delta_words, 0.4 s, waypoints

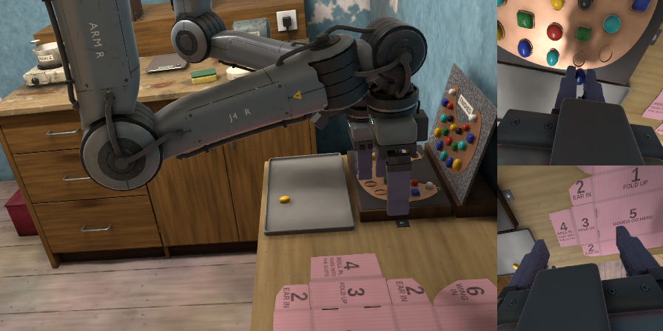R 158 408 630, 0 100 0, -7 0 -100, 94. L 170 540 906, 0 100 0, -4 0 -100, 14. Base. Camera 609, -6 48 88, 99 13 0

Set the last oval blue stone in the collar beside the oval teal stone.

R left 1 tipaway 0 L right 14 down 5 away 3 cw 2 close 14 B500500500
